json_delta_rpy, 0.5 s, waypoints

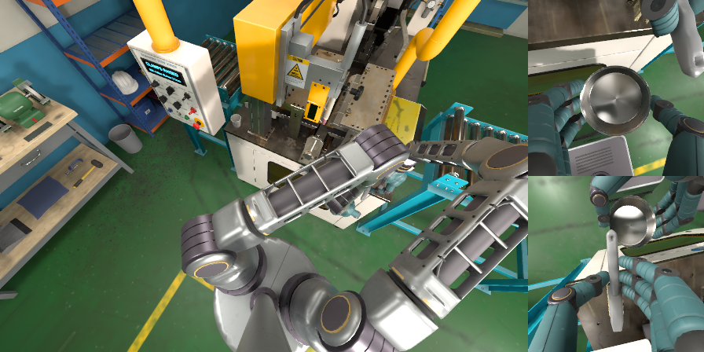R 724 -279 93, -7 9 -99, 21 98 7, 16, tips 0 -27 231, 37 16 234, 0 18 234, -37 26 235. L 608 -194 -22, 44 -21 -87, -22 -97 11, 137, tips 0 85 231, 37 -77 234, 0 -81 234, -37 -67 234. Camera 35 26 1125, 41 22 -89, 47 -88 0

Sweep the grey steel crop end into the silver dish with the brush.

{"right": {"position": {"x": 71.1, "y": -15.9, "z": -6.9}, "rotation": {"roll": -0.2, "pitch": -1.5, "yaw": 0.2}, "grip": 0.01, "thumb": {"thumb_x": 0.0, "thumb_y": 20.1, "thumb_z": -7.7}, "index": {"index_x": 0.0, "index_y": -9.6, "index_z": -3.6}, "middle": {"middle_x": 0.0, "middle_y": -11.3, "middle_z": -4.0}, "ring": {"ring_x": 0.0, "ring_y": -12.0, "ring_z": -5.0}}, "left": {"position": {"x": 0.2, "y": 0.1, "z": 0.6}, "grip": 0.61, "thumb": {"thumb_x": 0.0, "thumb_y": -24.8, "thumb_z": 0.1}, "index": {"index_x": 0.0, "index_y": 13.3, "index_z": 0.0}, "middle": {"middle_x": 0.0, "middle_y": 13.8, "middle_z": 0.1}, "ring": {"ring_x": 0.0, "ring_y": 12.7, "ring_z": -0.9}}}
